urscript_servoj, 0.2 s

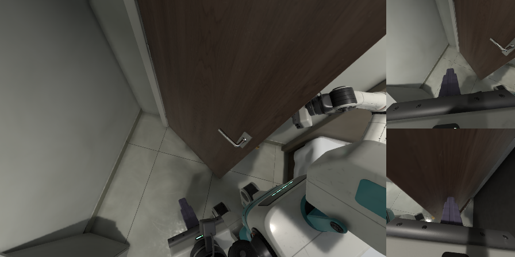R joints 115 66 -78 129 -71 67 22, 397 -114 1141, 41 56 -72, 77 -64 -7, 0. L joints 52 117 14 131 -51 91 31, 277 322 1222, 62 -2 -78, -15 -98 -10, 0. Torso joints 332. Camera 265 311 1779, 34 -22 -91, -50 -87 2
servoj([2.0028, 1.1456, -1.3659, 2.2553, -1.2378, 1.1664, 0.3815]) # right
rq_move(255) # right
servoj([0.9059, 2.0444, 0.2375, 2.2878, -0.8919, 1.5902, 0.5494]) # left
rq_move(255) # left
set_torso([0.332])

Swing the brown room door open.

servoj([2.0391, 0.9714, -1.4003, 2.2473, -1.2774, 1.1188, 0.5244]) # right
servoj([0.9074, 2.0429, 0.2366, 2.2872, -0.8918, 1.5910, 0.5488]) # left
